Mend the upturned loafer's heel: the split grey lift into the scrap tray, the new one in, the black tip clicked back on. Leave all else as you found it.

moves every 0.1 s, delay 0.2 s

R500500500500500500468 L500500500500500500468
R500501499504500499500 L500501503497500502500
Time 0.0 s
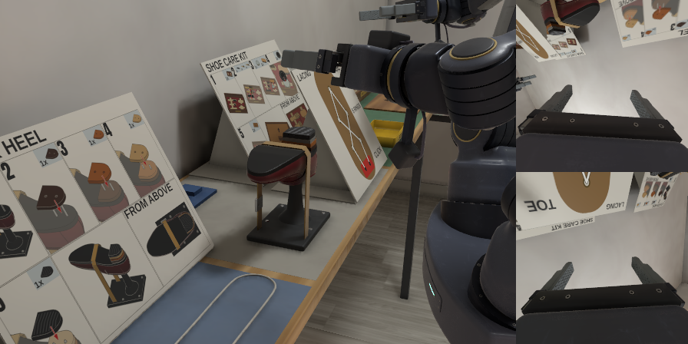C520 R560527578402507480518483403110e627490519 L520531437444507583419476447110e625497394

R499502497509499498500 L501503509493500505500
R499503495516499497500 L501506516487501509500
R498505494522499496500 L502509523481501512500
R498506493526498496500 L502511526478501514500
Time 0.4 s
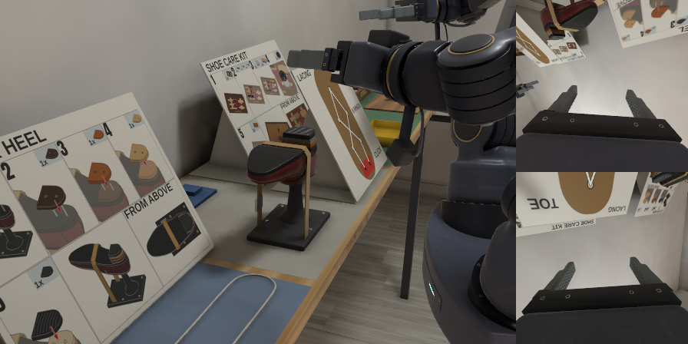C520 R560528577403512481519495402089e628490517 L521532441444511582420466450078e627498394

R498506493528498495500 L502511528476501515500
R498507493528497494500 L502511529476502515500
R498507493528496494500 L502511528476504514500
R498506493528494494500 L502511528476505513500
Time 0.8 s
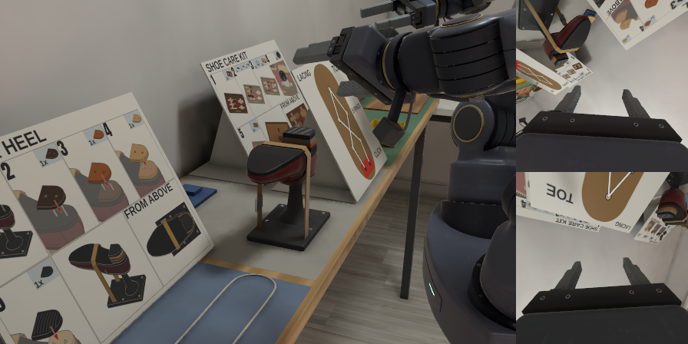C520 R559531574404526485523532408078e631491510 L521537453441526577430436469078e629499393

R498506493527493494500e504503486 L501511528476506513500
R498506493527493493500e503503486 L502511528476507513500
R498506493526493493500 L502511527476508512500
R498506493526492493500 L502510527476509511500
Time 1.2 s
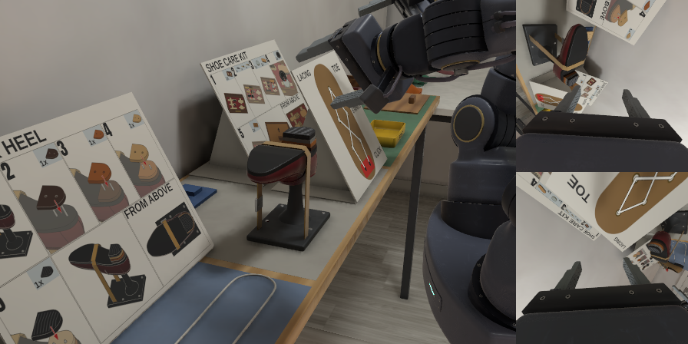C520 R558534571409539490535562430078e633493504 L522542465441541570443418501078e626498394

R498507493526490492500 L502511528475509511500
R499506493525489491500 L503511528476510511500e494492531
R499506493524488491500 L503511528476511510500
R499506493524488491500 L503510528476513509500
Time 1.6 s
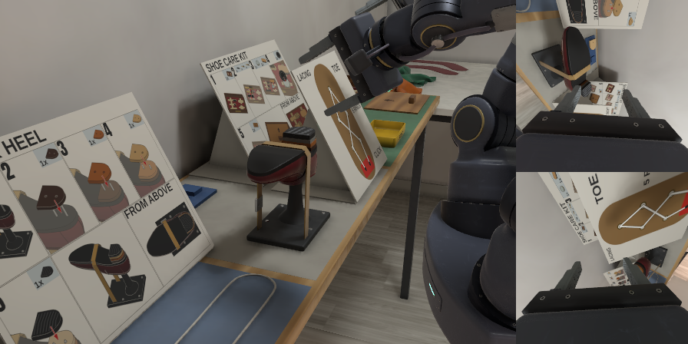C520 R558537568415553495550578463078e636494500 L523546477442555560460416537078e622494403

R499506493524487491500 L503510528477514508500
R499506493524486491500 L504511528477514507500
R499506493523486490500 L504511528476514507500
R499506493522485489500e501502495 L504510528476515507500
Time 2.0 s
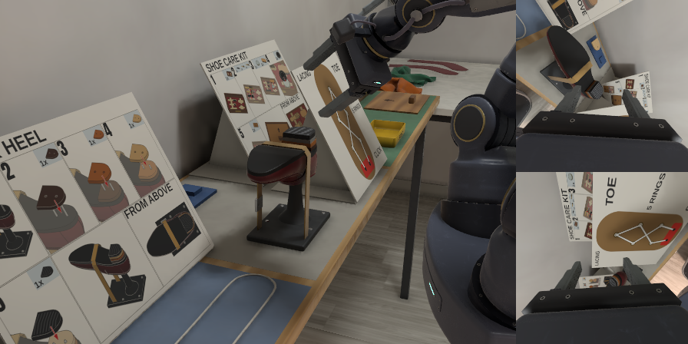C520 R557539566423564501564577502078e639496497 L524551488445567550480431570078e620492418

R499505493521483489500e501502497 L503510528477517505500
R499505492520483489500e502502499 L502511527478518504500
R499505492520483489500e504502499 L501512524478517504500
R500505493520482488500 L499514521478518503500
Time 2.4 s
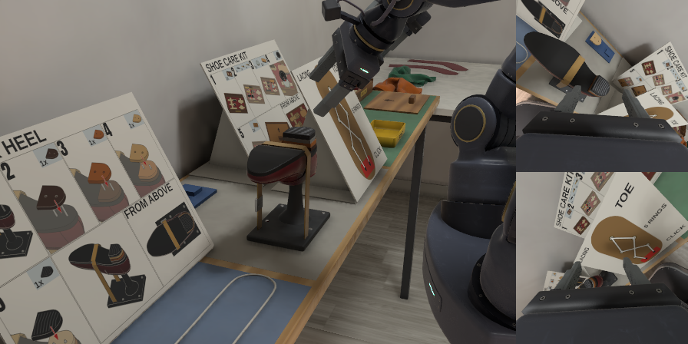C520 R557542563433574505570560539078e640497496 L525556500449578537503458591078e617494434

R500506493519481488500 L496518517479518502500e478502524
R499506492517481487500 L493519511481517501500e475500517
R499505492516480487500 L493517505485514501500
R500504492515480487500 L494512502490510500500
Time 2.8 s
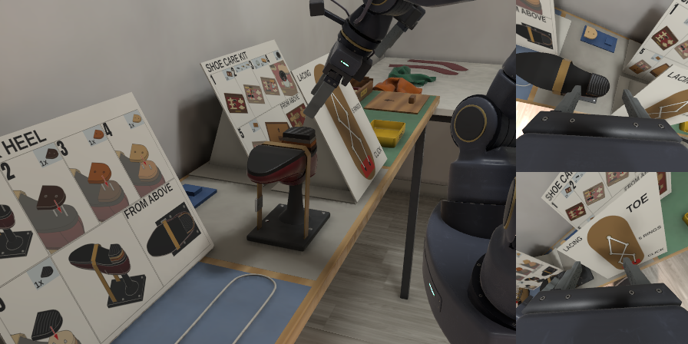C520 R556544560445583511563532570078e642497496 L523563508454585524528488595078e609495445

R501504493514481488500 L496508501493507500500
R501503494512484490500 L498505500496504500500
R500503495509489492500 L499502500
R500501497506494495500
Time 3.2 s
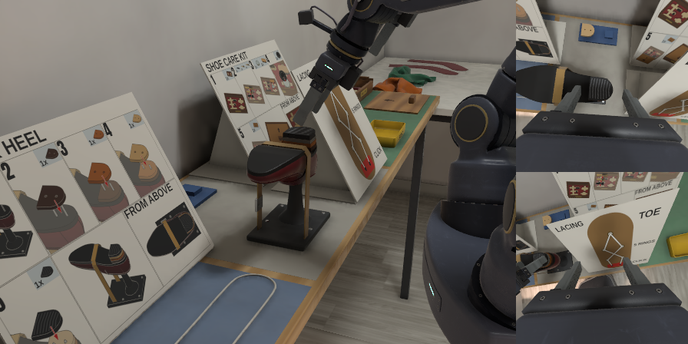C520 R556546558457589515545506589078e642497499 L521567509456588519539500592078e605496449

R500500498502497498500 L500500499500500500500
hold
hold
hold
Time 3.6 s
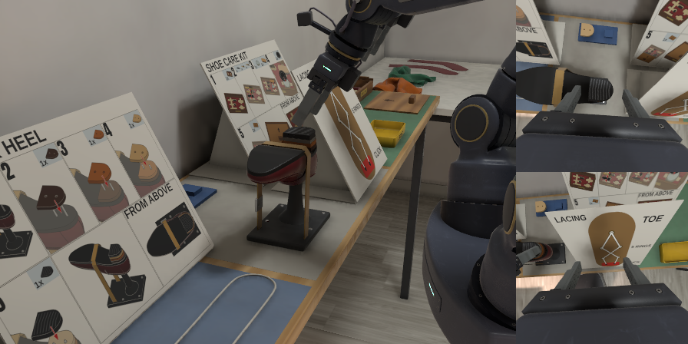C520 R556547557460590517539500592078e642496500 L521567509456588519539500592078e605496449

hold
hold
L500499498
R501499498
L501499498
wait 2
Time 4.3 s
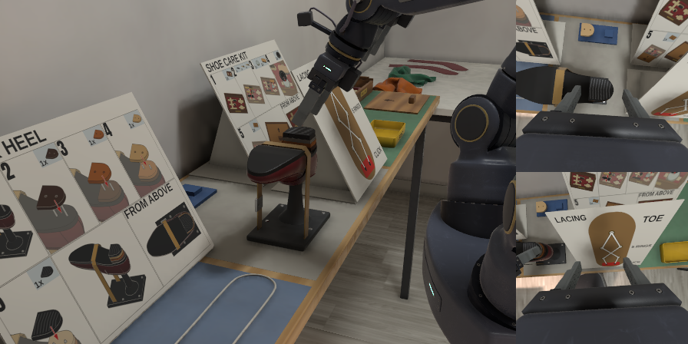C520 R556547557460590517539500592078e642497500 L521567509456588519539500592078e605496449

hold
L496504500500500500490
L493509502
L493512502
L495511502500501501500
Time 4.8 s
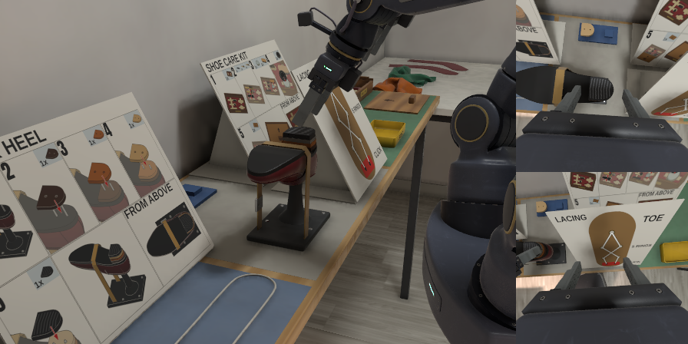C520 R556547557460590517539500592078e642497500 L520568509456588519539500592078e604496450

L498510500
L499508500
L500505499
hold
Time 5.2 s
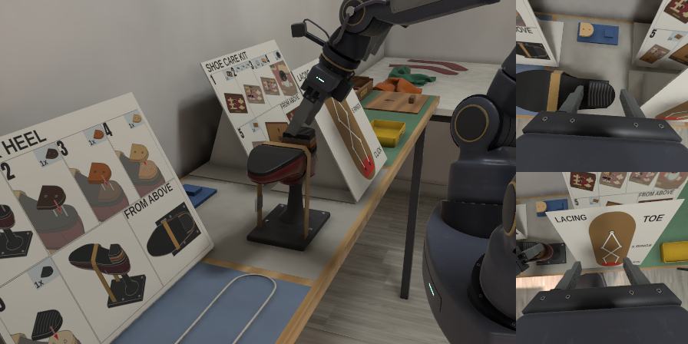C520 R556547557460590517539500592078e642497500 L519573510456588519540500592068e603497453

hold
L501499499500500500460
L501499499500500500460
L500499499500500500460
hold
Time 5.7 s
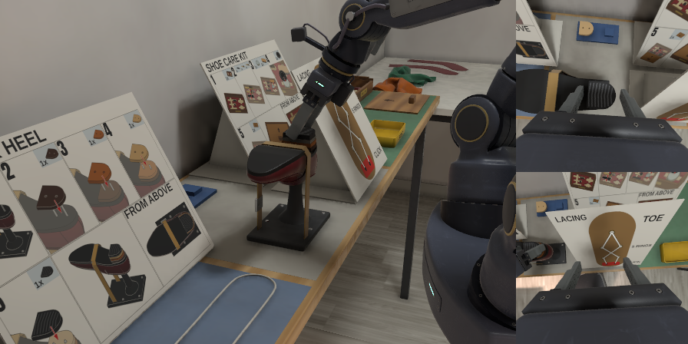C520 R556547557460590517539500592078e642497500 L519574510456588519540500592068e603497453

L500500499500500500460
L500500499500500500490
L500500499500500500490
L500500499500500500490
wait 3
L500499499500499500500
L500497499
L500496499499498500500e499500499
Le498499499
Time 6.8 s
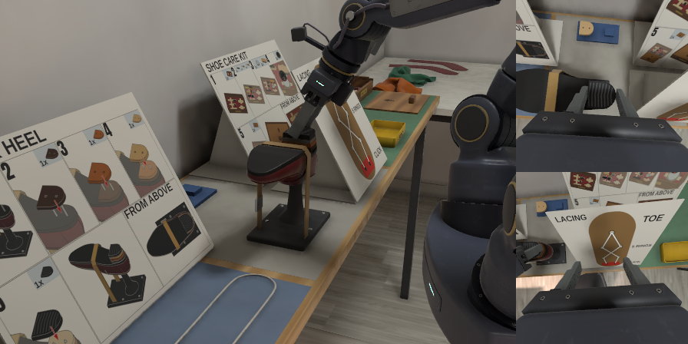C520 R556547557460590517539500592078e642497500 L519574510456588519540500592052e603497453

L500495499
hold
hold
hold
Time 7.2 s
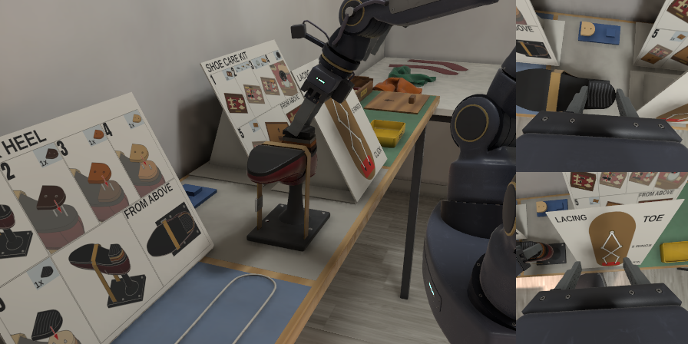C520 R556547557460590517539500592078e642497500 L518573510456588517538501592052e602497452

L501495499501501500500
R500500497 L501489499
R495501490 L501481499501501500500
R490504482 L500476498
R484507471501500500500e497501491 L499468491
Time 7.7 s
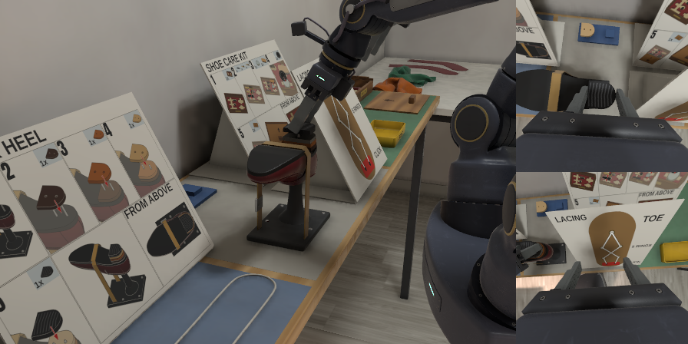C520 R556547556460590517539500592078e642497500 L519570510456588518539501592052e602496450

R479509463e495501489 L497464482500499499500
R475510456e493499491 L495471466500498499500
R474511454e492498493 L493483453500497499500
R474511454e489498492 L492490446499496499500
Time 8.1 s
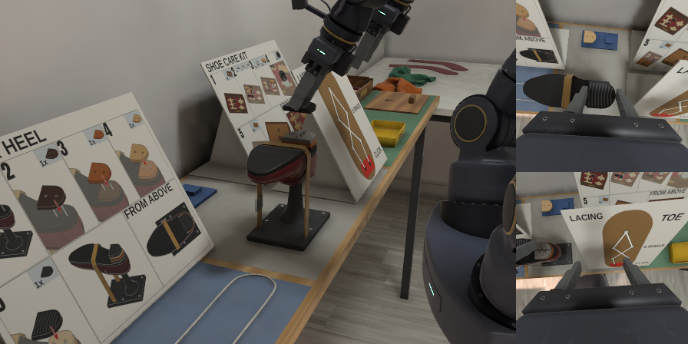C520 R549550544460590518540499592078e640497496 L518557505456588519539500592052e602493442

R474511455e486498491 L492491446499496499500
R473511455e483497489 L492491446499496499500
R473511455 L492492446499496499500e497495460
R473514459 L492492446499496499500e496497460
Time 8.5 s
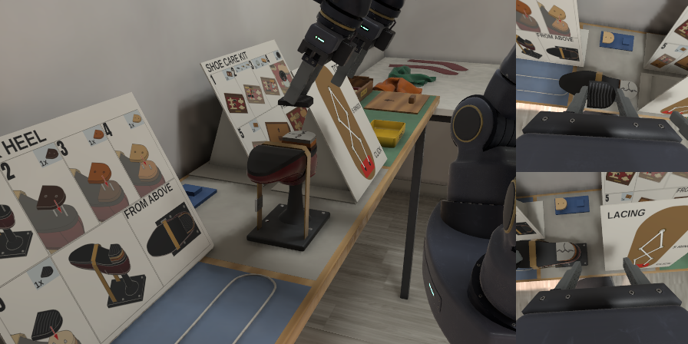C520 R537555525460590518540499592078e634496492 L514552483457589516534500594052e603489426

R474518464 L492491447499496499500e497499460
R477521476 L493491449499496499500e496501460
R482520490499500501500 L493492455499496499500
R488516499 L495494464
